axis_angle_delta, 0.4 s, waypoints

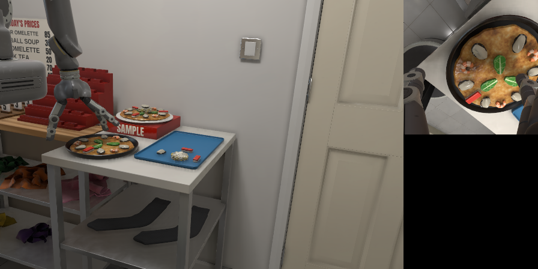R 438 101 69, 8 -6 -100, 79 -60 10, 152, tips 0 -91 176, 30 122 159, 0 90 178, -30 123 158. Base. Camera -378 -673 379, 90 35 -27, 38 -92 6

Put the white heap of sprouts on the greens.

position: 0.7 -2.8 0.0; rotation: 0.88 -0.21 -0.43 0.4; gripper: 13.0; thumb: 0.0 1.4 -0.1; index: 0.0 0.4 -0.3; middle: 0.0 -1.6 -0.1; ring: 0.0 0.1 -0.1
base: 0.0 0.0 0.0
